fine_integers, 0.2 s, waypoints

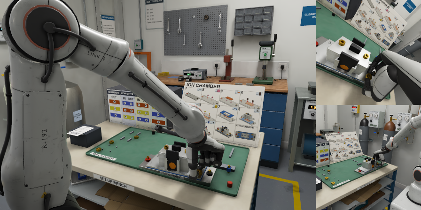R 531 -184 26, 0 0 -100, 98 -18 0, 6, tips 24 45 154, 27 83 156, 9 62 91, -14 58 81, -31 59 73. Base. Camera -169 -343 491, 88 40 -27, 40 -91 -3
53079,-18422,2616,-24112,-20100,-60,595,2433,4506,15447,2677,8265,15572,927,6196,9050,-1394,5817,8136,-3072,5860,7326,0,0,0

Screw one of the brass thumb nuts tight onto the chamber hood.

53160,-18605,2816,-26709,-16581,-52,0,2654,6104,14767,2850,6973,14901,927,6396,8850,-1450,6159,7892,-3024,5870,7265,23,28,-2
